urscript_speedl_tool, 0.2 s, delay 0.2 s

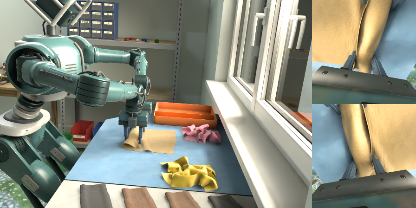R -64 485 1143, 1 99 11, 100 -1 -8, 44. L -52 485 1272, 0 99 -11, -100 0 8, 45. Base. Camera 1242, 2 28 96, 100 -6 0

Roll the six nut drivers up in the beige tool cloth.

speedl(in_tool([0.000, 0.000, 0.000, 0.00, 0.00, 0.00]), a=5) # right
rq_move(171) # right
speedl(in_tool([0.000, 0.000, 0.000, 0.00, 0.00, 0.00]), a=5) # left
rq_move(170) # left
set_base([0.000, 0.000, 0.00])
